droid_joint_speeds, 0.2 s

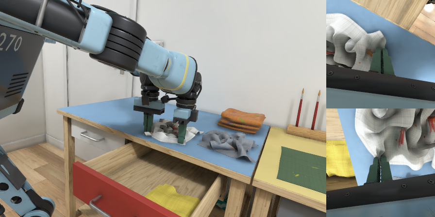R joints 96 -12 -96 34 83 -75 -102, 580 44 794, 0 0 -100, 51 86 0, 4. L joints 110 28 -118 98 83 -62 -48, 469 139 794, 1 0 -100, -86 51 -1, 2. Torso joints 442. Base. Camera 376 -586 1058, 19 95 -23, 98 -18 9

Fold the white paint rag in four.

[0.07, 0.09, 0.03, 0.22, -0.01, -0.07, 0.11, 0.95, 0.07, 0.04, 0.03, 0.10, 0.03, -0.06, 0.03, 0.96, 0.001, 0.000, 0.000, 0.00]
